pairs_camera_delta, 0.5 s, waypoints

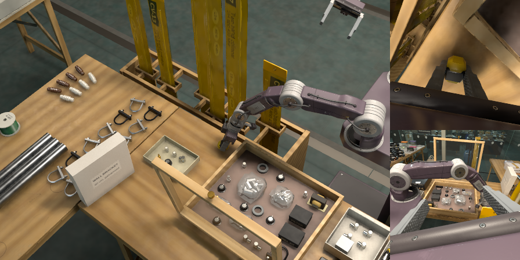R 562 -405 1897, -50 83 -25, -87 -49 12, 110. L 132 68 2180, -25 55 79, -21 77 -60, 33. Camera 1763, -7 -63 -77

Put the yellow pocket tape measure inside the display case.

R: position x=+0 y=+0 z=+0 rotation rx=+0.0 ry=+0.0 rz=+0.0 | L: position x=+3 y=-26 z=-68 rotation rx=+0.4 ry=+3.4 rz=+4.4 grip=-33
